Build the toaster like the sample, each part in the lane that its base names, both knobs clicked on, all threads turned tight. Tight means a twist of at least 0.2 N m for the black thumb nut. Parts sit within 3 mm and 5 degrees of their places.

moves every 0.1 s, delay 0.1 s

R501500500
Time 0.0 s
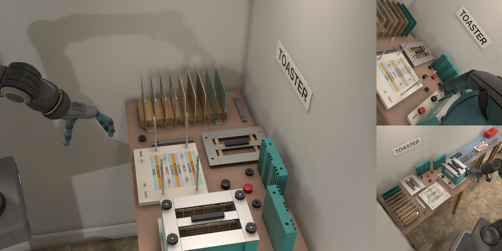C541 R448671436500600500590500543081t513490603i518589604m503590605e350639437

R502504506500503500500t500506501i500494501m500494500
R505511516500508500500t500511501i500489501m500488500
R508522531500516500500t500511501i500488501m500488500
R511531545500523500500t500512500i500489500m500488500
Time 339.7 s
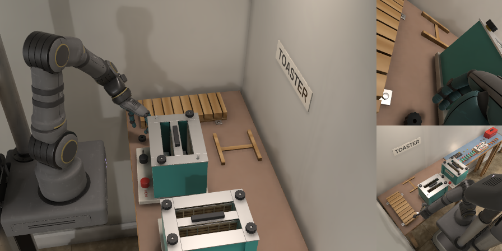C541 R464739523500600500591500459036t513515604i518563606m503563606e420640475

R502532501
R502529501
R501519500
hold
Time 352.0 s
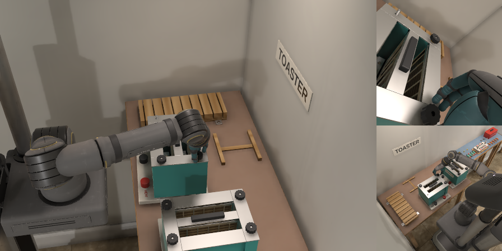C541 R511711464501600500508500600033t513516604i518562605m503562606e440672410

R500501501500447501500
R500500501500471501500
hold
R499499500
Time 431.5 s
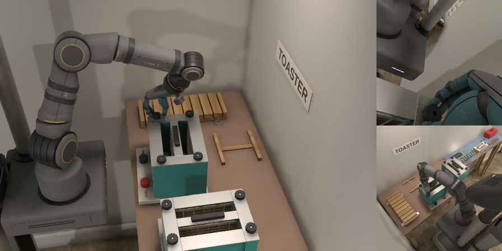C541 R480711506500600500405500532021t513522605i518557606m503555605e432645484

R501500500500517500500t501509497i499490497m500497498e494497495
R501500499500536500500t501512497i499488497m500496498
R501499499500554500500t501512497m500495498
R501499499500568500500t501514496i499488496
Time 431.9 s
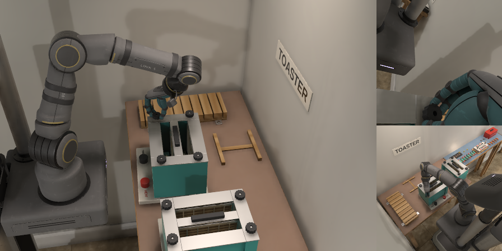C541 R480711506500600500422501562019t513524604i518555606m503554605e429642479

R501500499500574500500t502515495i499487495m501495498
R501500499501575501500t502516495i499486495
R501500500501575500500
R501499500501575499500
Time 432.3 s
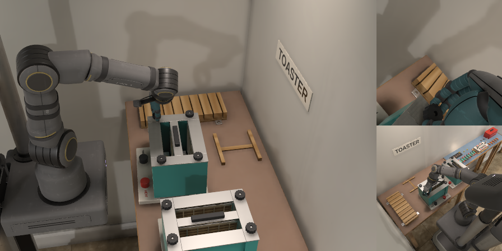C541 R479712506499600499496501600018t513524604i518555605m504554604e418640448

R501498500500575499500
R501498499501574499500
R501499499501572499500
R501499499500571499500
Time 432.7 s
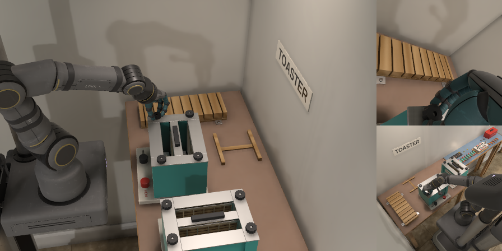C541 R479711506499600500573501568018t513524604i518555605m504554605e399642446

R501499499500571499500
R501500499500573500500
R501500499500574500500
R501500499500575500500
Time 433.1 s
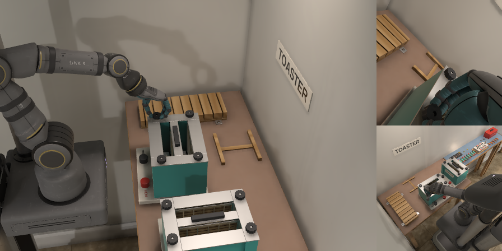C541 R479711506499600500600501491018t513524604i518555605m504554605e390643465

R501500499500575499500e534496546
R501500499500569499500
R501499499500561499500
R501498499501556499500e537503532
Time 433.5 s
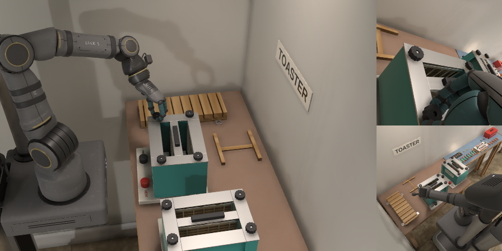C541 R480712506500600500562500422018t513524604i518555605m504554604e402642479

R501498499501559500500
R500500499500563500500
R501501500500549501500
R501500500500528501500
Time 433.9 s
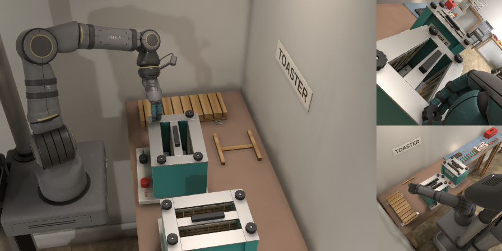C541 R480712506501600500499500400018t512524604i518555605m504554605e409648496

hold
R500500499
hold
hold
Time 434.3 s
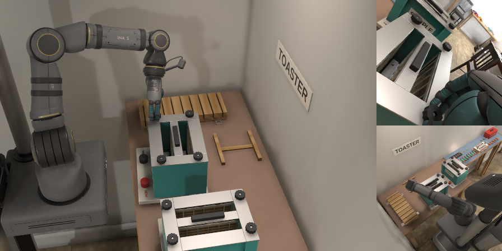C541 R480712506500600500490500401018t512524604i518555605m504554605e411649498

R500499499500498500500t502509497i499493498m500497499
R500499499500496500500t500501500i500499500m500499500
R500499499500493500500t500499500i500501500m500501500
R501499499500487500500t500499500i500501500m500502500
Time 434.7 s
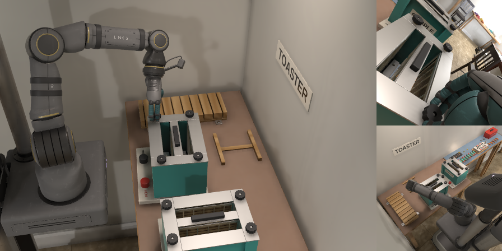C541 R480711506500600500494500400021t512522604i518556606m504555605e410649497

R501498499500473500500t500498500i500502500m500503500
R501497499500457500500t500498500i500502500m500503500e486479456
R500498499500445500500t500495500i500505500m500506500e479479449
R500501499500440501500e466489459
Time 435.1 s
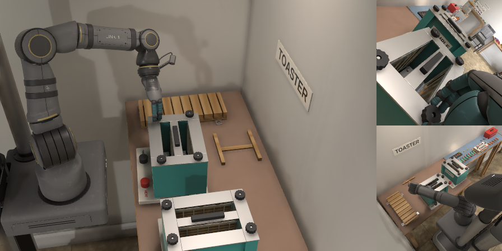C541 R480711506500600500535500406026t513520604i518559606m504559605e406643486

R501502499500439500500e456499469
R500500500500435500500
R500498500501430500500
R500498500500426500500
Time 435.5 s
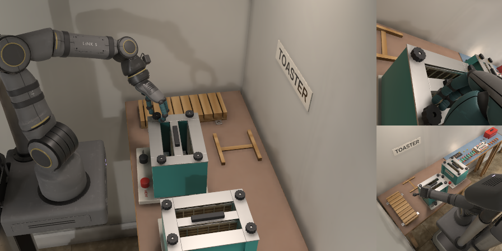C541 R479711506499600500589501455033t512517604i518562606m504562605e392643473

R501498499501424499500
R501499499501425499500
R502499499501426499500
R502500499500428499500
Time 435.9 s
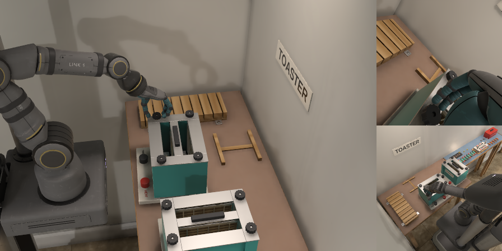C541 R479711506499600501592501540033t512517604i518562606m504562605e393642453

R503501499500428499500
R502501498500427499500
R502501498500425499500
R502501499500424499500
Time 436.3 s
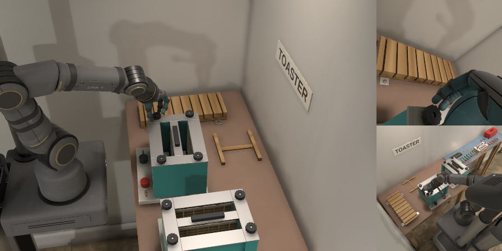C541 R479711506499600500531501595033t512517604i518562606m504562605e410641442

R502501499501424499500
R502499499501425499500
R502498500501425499500e534507608
R501498501501425499500
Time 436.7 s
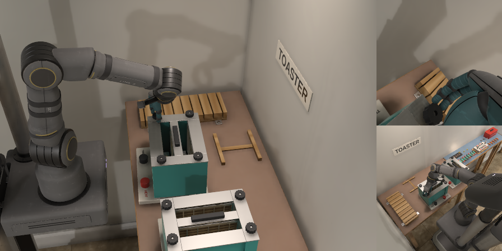C541 R480711506501600499447501585033t513517604i518562606m504562605e424639468

R500502500501426501500
R500503498500442502500
R500502498500466502500
hold
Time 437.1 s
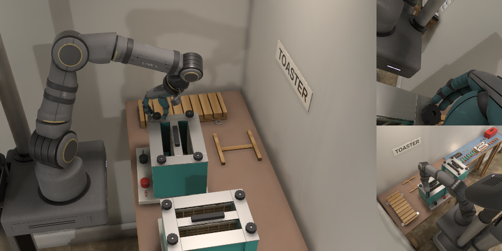C541 R480711506500600500404500529033t512517604i518562606m504562605e432645485

hold
R501500499
hold
Rt500504500i500495500m500497500
R501500499500502500500t500505500i500494500m500496500
R501500499500503500500t500505500i500494500m500496500
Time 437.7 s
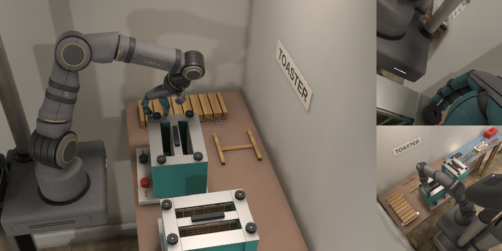C541 R480711506500600500404500527030t513518604i518560606m504561605e432645486

R501500499500504500500t500504500i500495500m500496500
R500500499500504500500t500504500i500499499m500496500
R501500499500504499500t500502500i499497499m500498500
R501500499500506500500t501506498i499493498
